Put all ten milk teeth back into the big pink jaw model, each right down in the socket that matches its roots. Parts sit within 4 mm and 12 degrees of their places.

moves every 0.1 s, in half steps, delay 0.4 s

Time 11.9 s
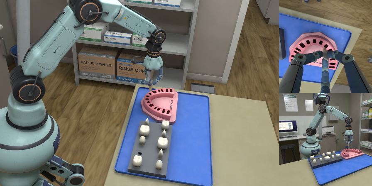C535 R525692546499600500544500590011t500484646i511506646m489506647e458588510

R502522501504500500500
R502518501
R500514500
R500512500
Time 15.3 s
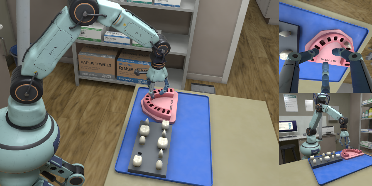C535 R530692522500600507542494590039t500472647i524514646m476514646e458586500

R517510393
R517516399496498500500
R514522409496498500500
R509528437496498500500
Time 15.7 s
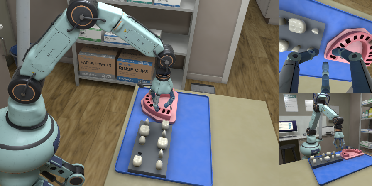C535 R534693499500600504541496591039t500472647i524514646m476514646e459585492

R506528465
R503518486496500498500
hold
hold
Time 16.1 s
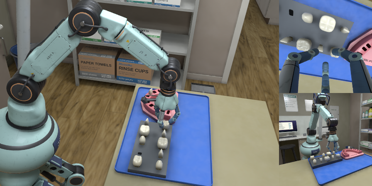C535 R537696478500600502540499592039t500472647i524514646m476514646e463588484

hold
R501510503t500505500i496498500m504498500
R503520504499498502500
R501528503t500505500i496498500m504498500
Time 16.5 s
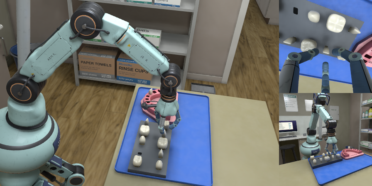C535 R537700475500600500539500592039t500472647i524514646m476514646e464590483

R501532503t500505500i496498500m504498500
R500528500500498500500t500505500i496498500m504498500
R500524500t500505500i496497500m504498500
R500514500t500505500i496497500m504497500
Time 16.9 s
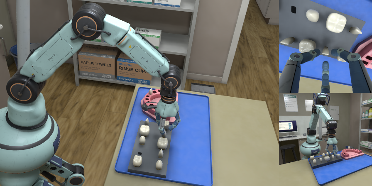C535 R538702476499600500539501592032t500477647i521512646m479512646e465591483

Rt500505500i496497500m504497500
Rt500505500i496498500m504497500
Rt500505500i496498500m504498500
Rt500502499i497499499m502499499
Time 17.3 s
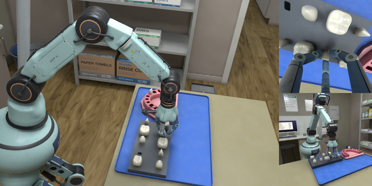C535 R538708476499600500538501593021t500483647i517510647m484510646e468594483

Rt500505497i493496496m507496496
Rt500508495i489493493m511494493
hold
hold
